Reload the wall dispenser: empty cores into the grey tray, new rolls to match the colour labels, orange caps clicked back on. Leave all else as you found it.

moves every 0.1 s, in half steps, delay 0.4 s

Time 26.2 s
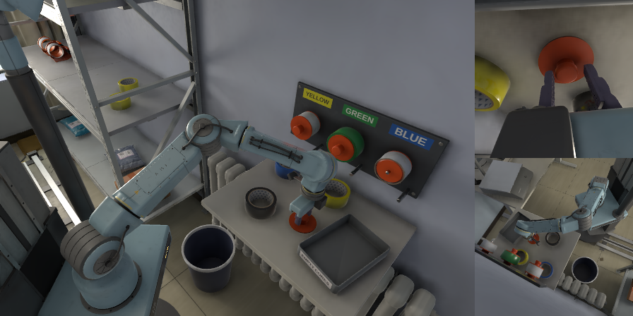C539 R557678403501600500427501431043e478618425

R525456502524500473500
R526456500524500473500
R526458500526500474500
R528458501526500474500
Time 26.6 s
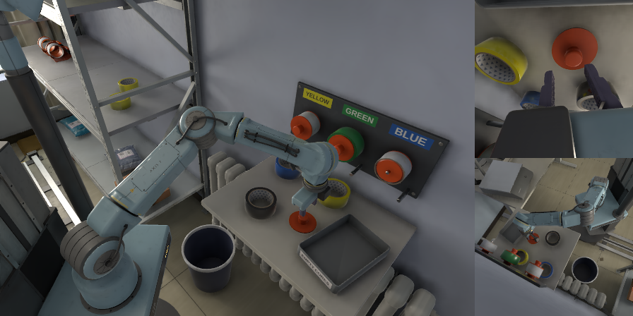C539 R560666404514598514429520433047e476610423

R528458501524502473500
R531460500524502473500
R531460500524500473500e503486483
R532458499526500474500e505488482
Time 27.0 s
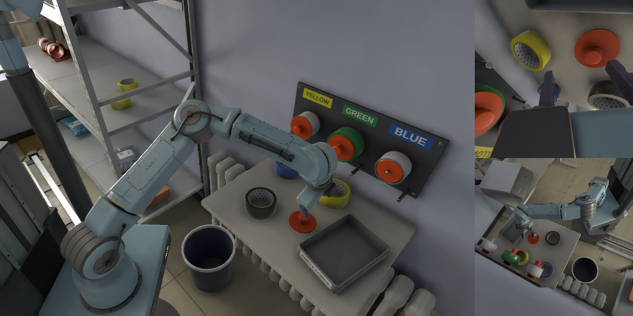C539 R566656404533589532436546439072e474603419

R531458500526500474500
R531460500524500473500
R532460501524500473500
R534460503523500474500
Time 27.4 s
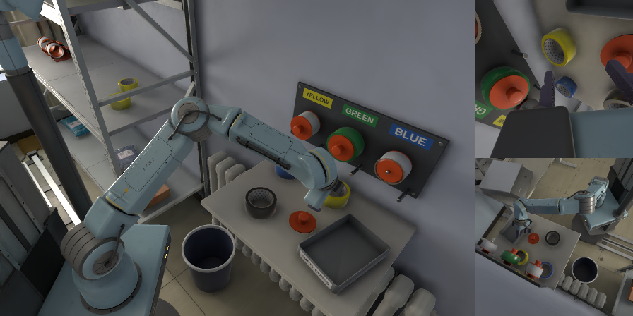C539 R573647405550573547447568450072e473598415

R537460502526502474500
R536462504526502474500
R536464504524500473500
R538468507524500473500e524522492
